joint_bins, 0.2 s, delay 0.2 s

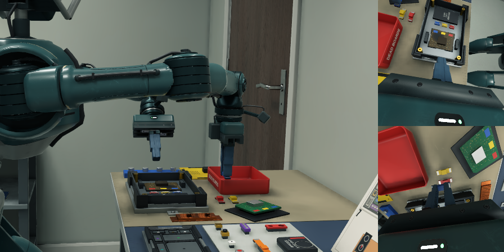R joints 97 13 -99 76 -81 84 -117, 506 -21 75, -1 0 -100, 0 -100 0, 15. L joints 77 72 -85 125 114 -53 -49, 357 145 78, 0 -70 -72, -100 0 -1, 0. Torso joints 280. Base. Camera 160 -1318 371, 19 97 -14, 98 -19 3

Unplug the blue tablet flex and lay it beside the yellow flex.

120 123 125 116 124 122 121 16 147 106 121 130 107 108 113 88 126 128 128 128
